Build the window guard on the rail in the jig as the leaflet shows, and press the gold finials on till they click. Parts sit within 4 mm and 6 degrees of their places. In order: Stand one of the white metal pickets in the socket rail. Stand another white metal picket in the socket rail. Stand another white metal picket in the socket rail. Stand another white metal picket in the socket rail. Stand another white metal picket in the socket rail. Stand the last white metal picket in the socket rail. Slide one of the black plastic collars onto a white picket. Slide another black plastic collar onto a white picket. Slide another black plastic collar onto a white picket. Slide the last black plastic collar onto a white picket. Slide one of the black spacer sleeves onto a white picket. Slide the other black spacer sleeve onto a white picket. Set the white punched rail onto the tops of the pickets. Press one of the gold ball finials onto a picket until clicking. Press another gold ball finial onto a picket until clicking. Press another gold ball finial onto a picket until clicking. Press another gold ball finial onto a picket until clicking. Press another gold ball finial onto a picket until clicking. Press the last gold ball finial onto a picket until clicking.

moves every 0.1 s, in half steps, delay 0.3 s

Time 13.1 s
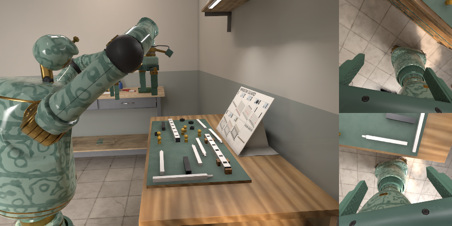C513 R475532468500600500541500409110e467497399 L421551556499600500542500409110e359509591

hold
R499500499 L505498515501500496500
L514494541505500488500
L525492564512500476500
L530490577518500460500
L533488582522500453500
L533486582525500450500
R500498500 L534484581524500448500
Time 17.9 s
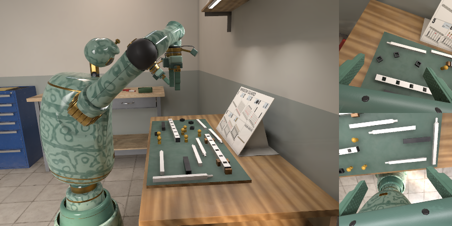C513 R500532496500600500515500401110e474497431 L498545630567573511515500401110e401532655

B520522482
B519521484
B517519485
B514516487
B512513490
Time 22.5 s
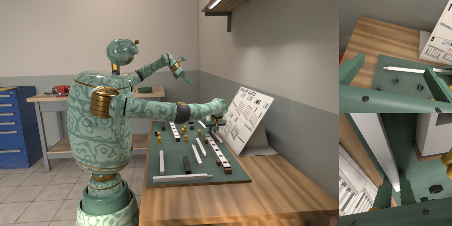C513 R554608573494583556401501489015e504558494 L529545639568573502503500400110e438532678

R488452448504552537500
R490464449505568551500
R492476459506574558500
R492484465506576561500e493524449
R492486465506574561500
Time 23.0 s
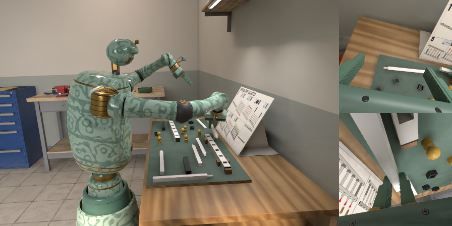C513 R552598566495581558401487510015e506555482 L529545639568573502503500400110e438532678

R493488463506574563500
R492488465506572563500
R492488465507570566500
R492488465507568569500
R492490465507566569500
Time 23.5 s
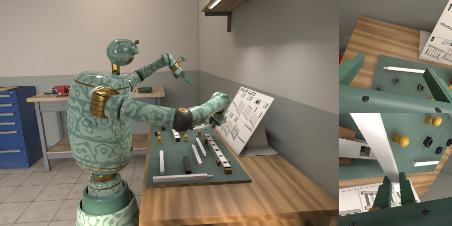C513 R550593556495574567452440564015e503560467 L529545639568573502503500400110e438532678

R492490465508566570500
R492490465507564572500
R492490465507562575500
R492490465508562576500
R492492462508558576500
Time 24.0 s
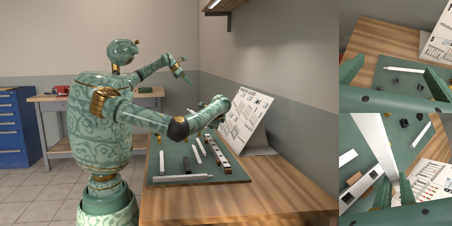C513 R548590546496567574540433562015e499565456 L529545639568573502503500400110e438532678

R490492452507554572500
R488496448506546563500
R489508459506528541500
R492520476503510517500
R497516492
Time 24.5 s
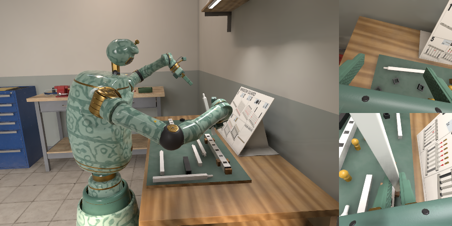C513 R546588535497559581597481517015e493569446 L529545639568573502503500400110e438532678

R499506499499500501500
hold
hold
R497502500499500499500
R496504502
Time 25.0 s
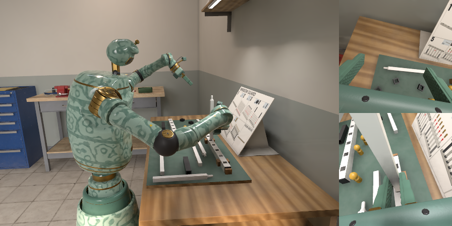C513 R545591530497556583600500504015e489572441 L529545639568573502503500400110e438532678

R496508502
R499512501500498500500
R499512501
R499510501
R499506499
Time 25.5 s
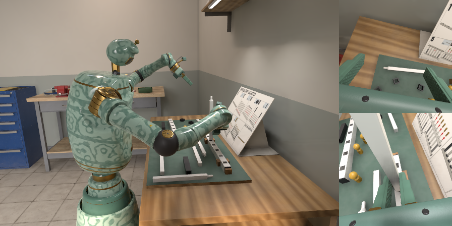C513 R544592530497557582600500504015e489572441 L529545639568573502503500400110e438532678

hold
hold
hold
hold
hold
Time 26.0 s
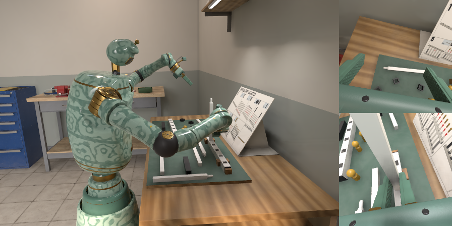C513 R544595530496557582600500505015e489573442 L529545639568573502503500400110e438532678

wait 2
R497508500 L508522486490496502460
R497520500 L517546470478490506460
R499518499499500501500 L521556462458480513460
R499510499499500501513 L520556461441470519471
L519554463434464524500
L516550463436464528500
R500498500 L516550463436462533500
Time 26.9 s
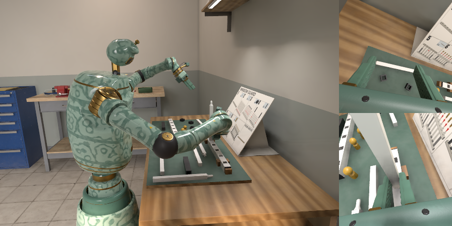C513 R544598530496557582600500504019e489574442 L533555633562578492516478404056e441532677

L514550464439462536500
L514548464443462540500e531500490
R498496496 L514548464445462544500e538498486
R499482472 L514546464449464548500
R499468442 L513548466452464551500
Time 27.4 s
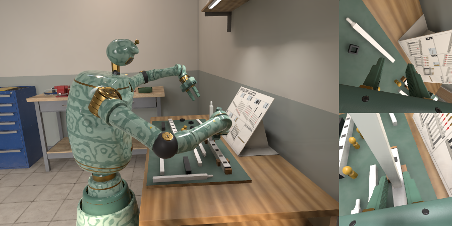C513 R544598530496557582600500504028e489574442 L537569623545582465558443442040e447534676

R497462412496504496500 L513546466458464554500
R493462390490508493500 L513548466461466557500
R491468374481516488500 L516554463465468558500
R493476370471524481500 L517560461469472553500e555540467
R491478369465530479500 L514560467481482535500e540550475
